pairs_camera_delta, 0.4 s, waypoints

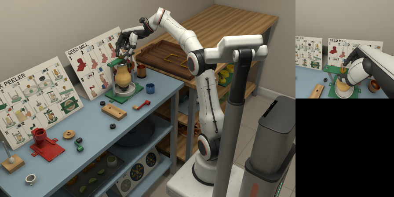R -140 -231 1578, -40 90 17, -71 -42 56, 20, tips 21 38 177, 21 96 178, 9 61 100, -14 57 88, -30 55 79. Base. Camera 985, -4 -80 -59

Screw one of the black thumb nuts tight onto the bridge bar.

position x=+16 y=-45 z=-11 grip=+2 thumb thumb_x=+0 thumb_y=-2 thumb_z=+0 index index_x=+0 index_y=+1 index_z=+0 middle middle_x=+0 middle_y=+1 middle_z=+5 ring ring_x=+0 ring_y=+0 ring_z=+5 little little_x=+0 little_y=+0 little_z=+4
